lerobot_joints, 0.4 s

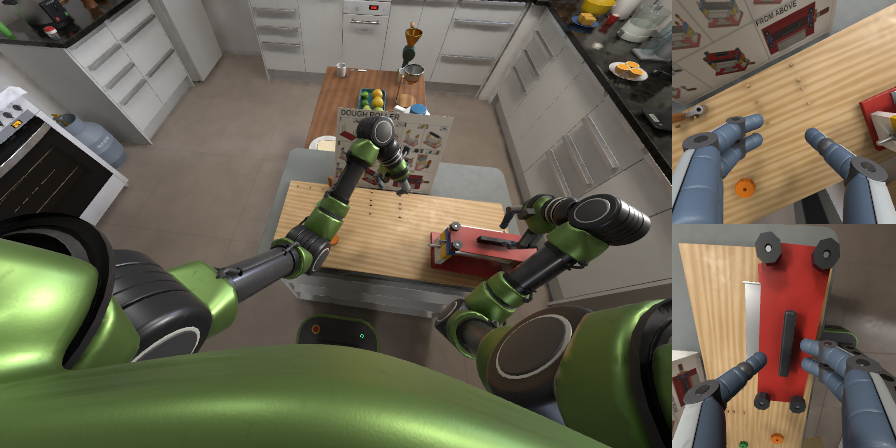R joints 40 13 131 31 -109 151, 432 -440 1122, 3 0 -100, -99 -14 -3, 36, tips 0 -27 145, 12 26 147, -12 26 147. L joints -27 34 88 43 -107 99, 579 -115 1090, 19 -12 -97, -53 -85 0, 45, tips 0 32 146, 12 -31 147, -12 -31 147. Torso joints 709. Base. Head 8 62. Camera 98 5 1696, 46 6 -88, 13 -99 0
{"right_j1.pos": 39.7, "right_j2.pos": 12.5, "right_j3.pos": 130.7, "right_j4.pos": 31.2, "right_j5.pos": -109.0, "right_j6.pos": 151.4, "right_grip.pos": 29, "right_thumb_x.pos": 0.0, "right_thumb_y.pos": -27.3, "right_thumb_z.pos": 145.0, "right_index_x.pos": 11.5, "right_index_y.pos": 26.0, "right_index_z.pos": 146.6, "right_middle_x.pos": -11.5, "right_middle_y.pos": 26.2, "right_middle_z.pos": 146.7, "left_j1.pos": -26.7, "left_j2.pos": 33.6, "left_j3.pos": 88.5, "left_j4.pos": 43.3, "left_j5.pos": -107.3, "left_j6.pos": 99.1, "left_grip.pos": 36, "left_thumb_x.pos": 0.0, "left_thumb_y.pos": 31.8, "left_thumb_z.pos": 145.8, "left_index_x.pos": 11.5, "left_index_y.pos": -30.6, "left_index_z.pos": 147.1, "left_middle_x.pos": -11.5, "left_middle_y.pos": -30.6, "left_middle_z.pos": 146.7, "t1.pos": 708.9, "forward.pos": 0.0, "left.pos": 0.0, "turn_left.pos": 0.0, "pan.pos": 7.6, "tilt.pos": 61.9}

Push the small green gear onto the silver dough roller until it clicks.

{"right_j1.pos": 39.8, "right_j2.pos": 12.6, "right_j3.pos": 130.6, "right_j4.pos": 31.2, "right_j5.pos": -109.0, "right_j6.pos": 151.3, "right_grip.pos": 29, "right_thumb_x.pos": 0.0, "right_thumb_y.pos": -27.0, "right_thumb_z.pos": 144.8, "right_index_x.pos": 11.5, "right_index_y.pos": 25.8, "right_index_z.pos": 147.0, "right_middle_x.pos": -11.5, "right_middle_y.pos": 26.5, "right_middle_z.pos": 147.1, "left_j1.pos": -17.5, "left_j2.pos": 26.7, "left_j3.pos": 92.6, "left_j4.pos": 42.7, "left_j5.pos": -107.2, "left_j6.pos": 102.6, "left_grip.pos": 36, "left_thumb_x.pos": 0.0, "left_thumb_y.pos": 32.1, "left_thumb_z.pos": 145.8, "left_index_x.pos": 11.5, "left_index_y.pos": -30.9, "left_index_z.pos": 147.0, "left_middle_x.pos": -11.5, "left_middle_y.pos": -30.9, "left_middle_z.pos": 146.7, "t1.pos": 708.9, "forward.pos": 0.0, "left.pos": 0.0, "turn_left.pos": 0.0, "pan.pos": 7.6, "tilt.pos": 61.9}
